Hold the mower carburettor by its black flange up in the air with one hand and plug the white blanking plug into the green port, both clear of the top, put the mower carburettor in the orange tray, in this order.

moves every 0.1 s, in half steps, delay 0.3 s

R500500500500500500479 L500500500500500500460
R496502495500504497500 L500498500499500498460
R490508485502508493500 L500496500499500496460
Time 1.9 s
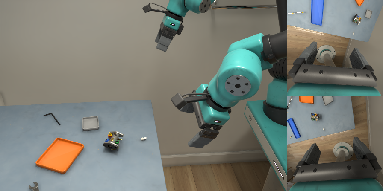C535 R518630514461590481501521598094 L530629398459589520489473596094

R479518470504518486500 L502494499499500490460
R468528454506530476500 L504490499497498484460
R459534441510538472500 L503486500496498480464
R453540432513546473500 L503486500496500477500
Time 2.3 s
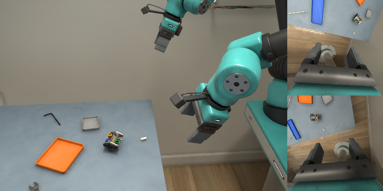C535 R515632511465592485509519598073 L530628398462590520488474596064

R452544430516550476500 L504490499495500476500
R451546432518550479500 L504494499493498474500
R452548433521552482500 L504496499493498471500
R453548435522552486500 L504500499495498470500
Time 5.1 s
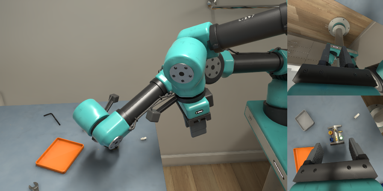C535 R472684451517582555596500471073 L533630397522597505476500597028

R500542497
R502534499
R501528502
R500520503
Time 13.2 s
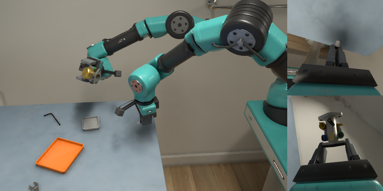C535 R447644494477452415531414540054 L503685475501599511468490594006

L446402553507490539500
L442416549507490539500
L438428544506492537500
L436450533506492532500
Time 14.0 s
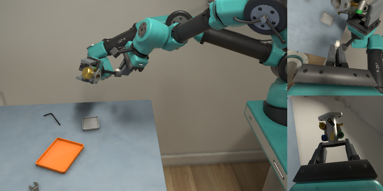C535 R447644494476452415531414540054 L481645496446583517468462587006

L474508501
L489506499
L496500498
hold
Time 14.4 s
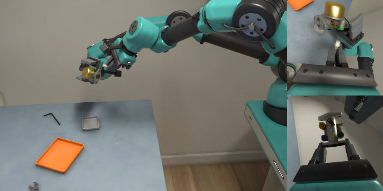C535 R447644494476452415531414540054 L470644499439578517470458585006

hold
L494506502
L487510503502498499500
L480514502
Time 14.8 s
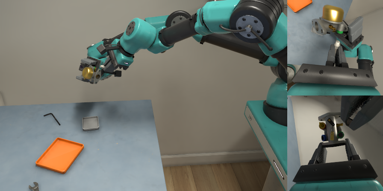C535 R447644494476452415531414540054 L468645499439578517470458586006

L476514500
L477508499
L483500496
L490496495
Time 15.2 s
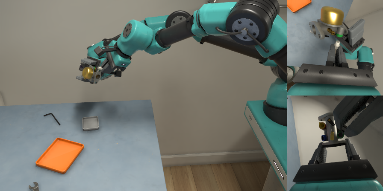C535 R447644494476452415531414540054 L464647499440578517469458585006

hold
L499498498
hold
hold
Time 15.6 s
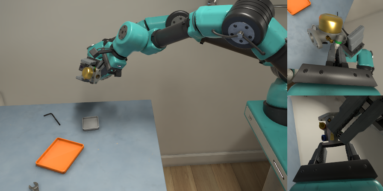C535 R447644494476452415531414540054 L462647499440578517469458585006

hold
L500498500
L500496500499498498500
L499496498496496495500
L496496498488492492500
L495496497484490490500
L495496497481488487500
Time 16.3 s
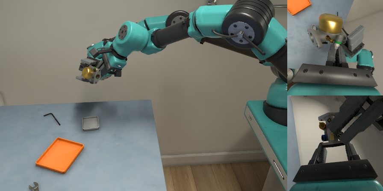C535 R447644494476452415531414540054 L462647499440579516468458585006

L495496494481488487500
L493496495481488487500
L495496494481488487500
L495496497484490490500
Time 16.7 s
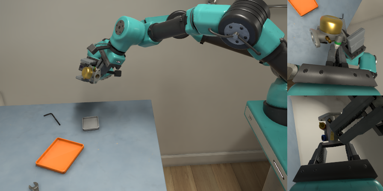C535 R447644494476452415531414540054 L461646498445584504459470586006

L496498498489494494500
L496498498495496497500
hold
hold
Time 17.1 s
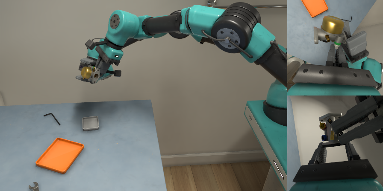C535 R447644494475452416531414540054 L461646497454588488450485585006

L497498497497506500500
L499498496496510495500
L500498494496512495500
L500500494497510497500
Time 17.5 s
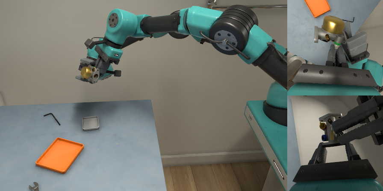C535 R447644494475452416531414540054 L461646497456588485448488584006

L502502499499506498500
L503502500499502498512
hold
L501502502
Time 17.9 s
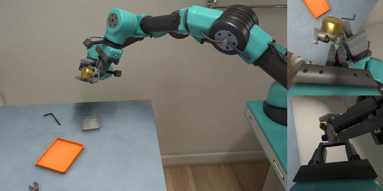C535 R447644494476453415531414540054 L462646497457589486454491588006

hold
hold
L503494500
L507486502500500500524
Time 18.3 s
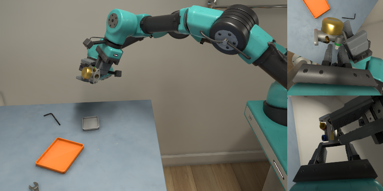C535 R447644494477452415531414540054 L462646497458590486454492589018

L512476505501496502500
L515470505504492502540
L513470502508482503540
L506474498514470507540
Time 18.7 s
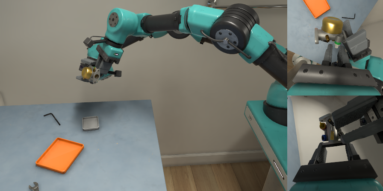C535 R447644494476452415531414540054 L463645497458590486454492588023

L499482496519458507535
L493488492524450509500
L491494489525446510500
L491492489525446510500
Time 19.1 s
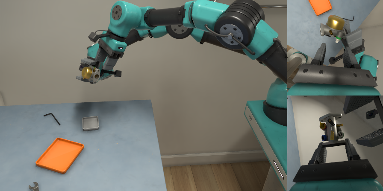C535 R447644494476452415531414540054 L465639498457589486443485581054

L492492491526448509500
L492492491528446510500
L491490489525446510500
L491492492525446510500
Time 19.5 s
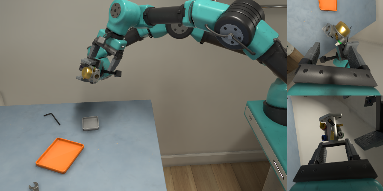C535 R447644494476452415531414540054 L464637496456589486419468549080

L491492492525446510500
L492492491525446510500
L492492491524452509500
L493494492521456508500
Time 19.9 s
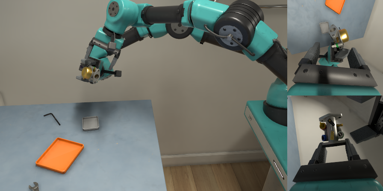C535 R447644494476452415531414540054 L461635494456588486411455500080

L496496495515468505500
L497498497508480503500
L497498497504490502500
hold
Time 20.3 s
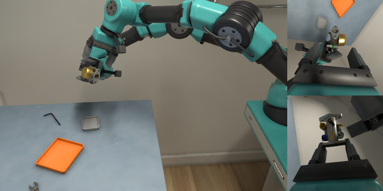C535 R447644494476452415531414540054 L460633492455588485420453463080

hold
hold
L497506500
L493512498
